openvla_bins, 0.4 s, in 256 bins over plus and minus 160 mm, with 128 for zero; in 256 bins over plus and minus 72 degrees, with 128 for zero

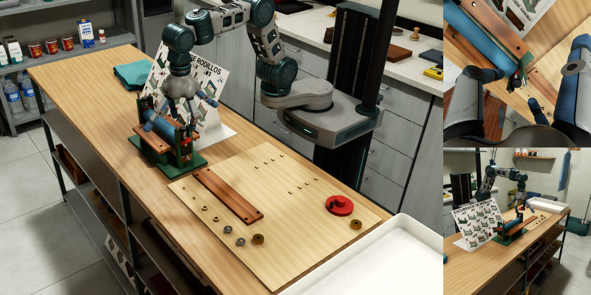R -120 -85 1337, 0 83 56, 60 45 -66, 74, tips 0 -46 157, 123 0 139, 0 47 157, -123 0 139. Base. Camera 875, 0 -83 -56

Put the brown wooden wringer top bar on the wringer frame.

156 125 89 122 141 144 118 128 128 128 128 128 128 128 128 128 128 128 128 128 128 128
